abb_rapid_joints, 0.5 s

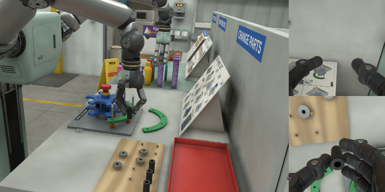R joints 127 30 -124 103 -70 27 -19, 535 -184 138, 0 -1 -100, -100 5 -1, 14, tips 0 -16 144, 23 12 146, 0 15 147, -23 13 146. L joints 136 32 -139 83 -75 40 39, 589 326 215, 0 -1 -100, 0 100 -1, 41, tips 0 30 145, 23 -102 129, 0 -28 146, -23 -100 131. Torso joints 672. Base. Camera 704 -1021 495, -13 93 -34, 98 16 6
T_ROB_R: MoveAbsJ [127.2,30.1,-123.9,103.1,-69.9,27.2,-18.5], vmax, fine, tool0;
T_ROB_R: g_MoveTo 13.7;
T_ROB_R: Set_thumb [0.0,-16.2,144.5];
T_ROB_R: Set_index [23.0,12.4,145.7];
T_ROB_R: Set_middle [0.0,15.2,147.0];
T_ROB_R: Set_ring [-23.0,12.6,145.8];
T_ROB_L: MoveAbsJ [136.5,32.5,-139.1,82.7,-75.4,40.2,38.8], vmax, fine, tool0;
T_ROB_L: g_MoveTo 40.6;
T_ROB_L: Set_thumb [0.0,30.2,144.9];
T_ROB_L: Set_index [23.0,-102.1,129.4];
T_ROB_L: Set_middle [0.0,-28.1,146.4];
T_ROB_L: Set_ring [-23.0,-100.5,131.1];
Set_torso [672.4];
Set_base [0.0,0.0,0.0];

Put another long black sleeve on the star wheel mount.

T_ROB_R: MoveAbsJ [132.2,25.7,-118.1,115.2,-66.8,30.5,-33.8], vmax, fine, tool0;
T_ROB_R: g_MoveTo 0.0;
T_ROB_R: Set_thumb [0.0,-13.9,143.8];
T_ROB_R: Set_index [23.0,12.3,145.7];
T_ROB_R: Set_middle [0.0,11.4,145.9];
T_ROB_R: Set_ring [-23.0,12.5,145.8];
T_ROB_L: MoveAbsJ [136.4,32.5,-139.1,82.6,-75.3,40.2,38.8], vmax, fine, tool0;
T_ROB_L: g_MoveTo 41.3;
T_ROB_L: Set_thumb [0.0,30.4,145.2];
T_ROB_L: Set_index [23.0,-101.5,129.7];
T_ROB_L: Set_middle [0.0,-28.4,146.3];
T_ROB_L: Set_ring [-23.0,-103.6,128.0];
